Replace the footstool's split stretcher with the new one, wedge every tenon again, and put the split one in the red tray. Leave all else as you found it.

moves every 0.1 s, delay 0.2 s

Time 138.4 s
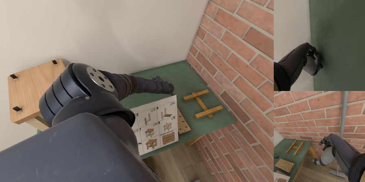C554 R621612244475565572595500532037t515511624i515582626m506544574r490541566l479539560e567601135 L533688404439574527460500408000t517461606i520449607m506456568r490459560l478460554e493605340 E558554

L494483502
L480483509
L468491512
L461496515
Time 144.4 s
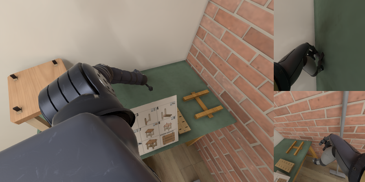C554 R621612244475565572595500532037t515511624i515582626m506544574r490541566l479539560e567601135 L496688420441577526460500408004t517467606i518441608m507456566r490458559l479460554e465598348 E558554

L518502493
L518502492
L517502492
L518502492
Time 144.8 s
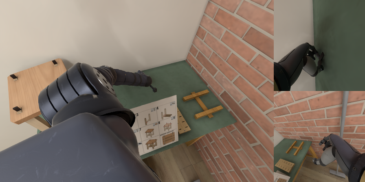C554 R621612244475565572595500532037t515511624i515582626m506544574r490541566l479539560e567601135 L503688417441577526460500408004t517467606i518441608m507456566r490458559l479460554e469599347 E558554

L518502493
L517502492
L517502492
L518501492
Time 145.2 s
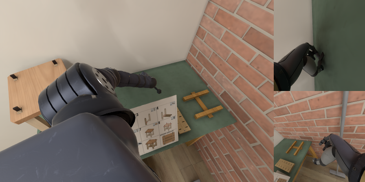C554 R621612244475565572595500532037t515511624i515582626m506544574r490541566l479539560e567601135 L509688414441577526460500408004t517467606i518441608m507456566r490458559l479460554e473601346 E558554

L518501492
L517501493
L517501493
L518501493
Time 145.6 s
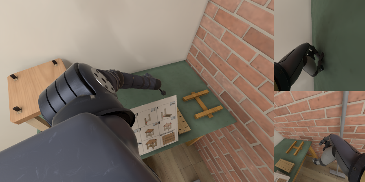C554 R621612244475565572595500532037t515511624i515582626m506544574r490541566l479539560e567601135 L516688411441577526460500408004t517467606i518441608m507456566r490458559l479460554e477603344 E558554

L517501493
L517500492
L514501494
hold
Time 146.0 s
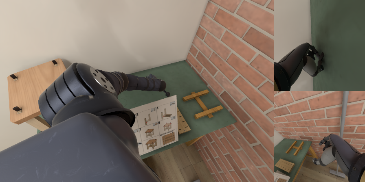C554 R621612244475565572595500532037t515511624i515582626m506544574r490541566l479539560e567601135 L523688408441577526460500408004t517467606i518441608m507456566r490458559l479460554e482604343 E558554

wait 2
Lt500499499i500502499
Lt500499500i500501500
Lt500502500i500498500
Lt500503500i500497500
Lt500505500i499495500
L500500500t500506500i499492500m500500502r500500502l500500501
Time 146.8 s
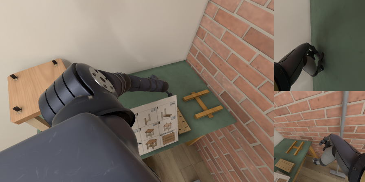C554 R621612244475565572595500532037t515511624i515582626m506544574r490541566l479539560e567601135 L526688407441577526460500409004t517467606i518440608m507456566r490458559l479460554e484605342 E558554

L500500500i499492500m500501505r500501504l500500503
Li499493500m500500506r500501505
Lt500500501i500499500m500500505r500501504l500500503
Lt500499500m499500504r500500503l501501503
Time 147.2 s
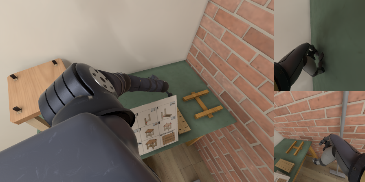C554 R621612243475565572595500532037t515511624i515582626m506544574r490541566l479539560e567601135 L526688406441577526460500409014t517474606i517433607m507456568r490459561l478460555e484605342 E558554

Lt500497499i500504499m500500502r500500501
Lt501494498i501506498m500500498r500500498l500500499
Lt500501500i500500501m500500501r500500501l500500501
Lt500502501
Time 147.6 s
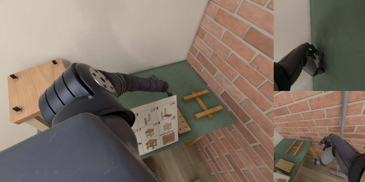C554 R621612244475565572595500532037t515511624i515582626m506544574r490541566l479539560e567601135 L526688406441577526460500408013t517473606i517433607m506457574r490460565l479461559e484605342 E558554

hold
Li500499500
hold
L500496500499500499500
L500488500498500497500
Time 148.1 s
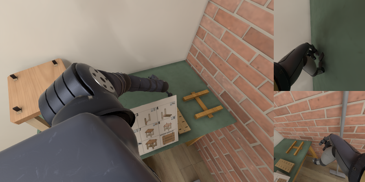C554 R621612244475565572595500532037t515511624i515582626m506544574r490541566l479539560e567601135 L526688406441577526460500408014t517473606i517433608m506457574r490460566l479461560e484605342 E558554

L499486500497500493500
L499492500495500488500
L499498501493500484500
L499499501492500483500
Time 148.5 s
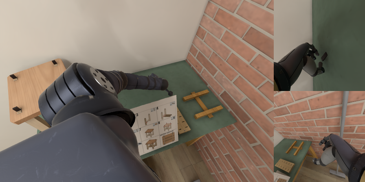C554 R621612244475565572595500532037t515511624i515582626m506544574r490541566l479539560e567601135 L526684406447582523460500409014t517474606i517433607m506457574r490460566l479461560e477602345 E558554

L499499500492500483500
L499499500492500482500
L499499500492500482500
L499499500492500483500
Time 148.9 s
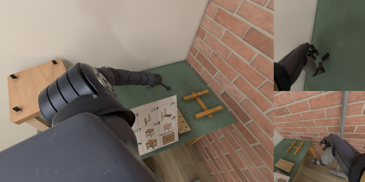C554 R621612243475565572595500532037t515511624i515582626m506544574r490541566l479539560e567601135 L527684406469594513459499409014t517474606i517433607m506457574r490460566l479461560e466599346 E558554

L500500500492500483500
L499500501493500483500
L498500501493500483500
L499500500492500483500
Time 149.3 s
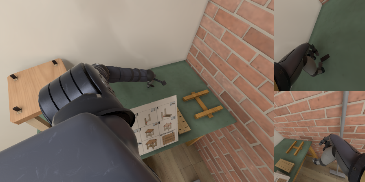C554 R621612243475565572595500532037t515511624i515582626m506544574r490541566l479539560e567601135 L528685405494600502459499409014t517474606i517433607m506457574r490460566l479461560e459596347 E558554

L499501500492500483500e492490505
L499502499492501483500
L500500500493501485500
L501500499495500489500
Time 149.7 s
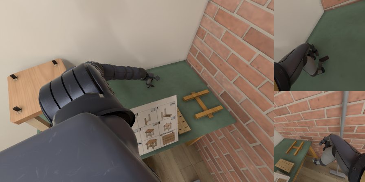C554 R621612244475565572595500532037t515511624i515582626m506544574r490541566l479539560e567601135 L528685405516598492459499409014t517474606i517433607m506457574r490460566l479461560e455593348 E558554

L500500500497499492500
L502501499498499493500e510487511
L502501500498500494500
L499499501497501495500
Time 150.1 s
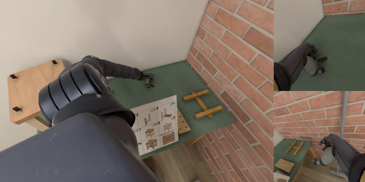C554 R621612243475565572595500532037t515511624i515582626m506544574r490541566l479539560e567601135 L529685404533593484458499409014t517474606i517433607m506457574r490460566l479461560e456589351 E558554

L495499502498500497500
hold
L498501498
hold
